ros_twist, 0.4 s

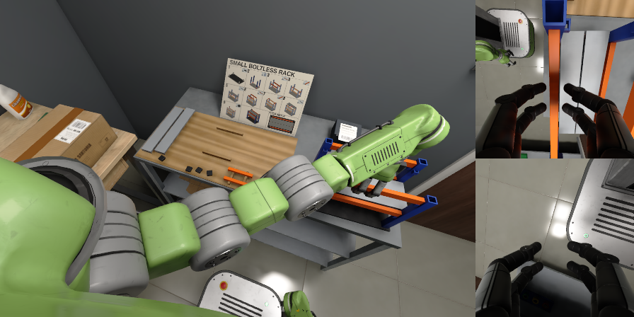R 158 -221 516, -1 -21 -98, -31 93 -19, 40, tips 18 -28 147, 18 28 147, -18 28 147, -18 -28 147. L 516 -237 1054, -2 0 -100, 100 2 -2, 26, tips 19 21 146, 18 -21 147, -18 -21 146, -18 20 147. Base. Head 20 55. Camera 101 22 1627, 54 20 -82, 34 -94 0

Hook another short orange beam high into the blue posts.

right_twist: {linear: {x: 0.000, y: 0.000, z: 0.000}, angular: {x: 0.00, y: 0.00, z: 0.00}}
right_gripper: {position: 0.040}
right_thumb: {thumb_x: 0.000, thumb_y: 0.000, thumb_z: 0.000}
right_index: {index_x: 0.000, index_y: 0.000, index_z: 0.000}
right_middle: {middle_x: 0.000, middle_y: 0.000, middle_z: 0.000}
right_ring: {ring_x: 0.000, ring_y: 0.000, ring_z: 0.000}
left_twist: {linear: {x: 0.003, y: 0.000, z: 0.055}, angular: {x: 0.00, y: 0.00, z: 0.00}}
left_gripper: {position: 0.027}
left_thumb: {thumb_x: 0.000, thumb_y: -0.001, thumb_z: 0.003}
left_index: {index_x: 0.000, index_y: 0.000, index_z: 0.000}
left_middle: {middle_x: 0.000, middle_y: 0.000, middle_z: 0.000}
left_ring: {ring_x: 0.000, ring_y: 0.000, ring_z: 0.000}
cmd_vel: {linear: {x: 0.000, y: 0.000}, angular: {z: 0.000}}
head: {pan: 0.00, tilt: 0.00}
